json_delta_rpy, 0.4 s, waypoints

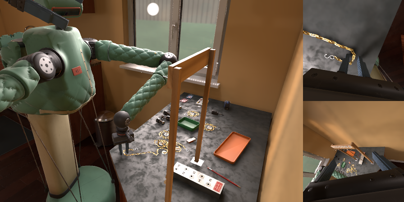R 513 -578 743, 78 37 -50, 17 -90 -40, 110. L 453 -170 15, 0 0 -100, -83 -56 0, 24. Camera 785 -998 749, -19 88 -43, 98 22 2

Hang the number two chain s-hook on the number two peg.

{"right": {"position": {"x": 0.1, "y": 0.1, "z": 0.2}, "rotation": {"roll": -0.1, "pitch": -0.1, "yaw": 0.0}}, "left": {"position": {"x": 1.1, "y": -0.9, "z": 8.7}, "rotation": {"roll": -0.3, "pitch": 0.4, "yaw": -0.3}}}
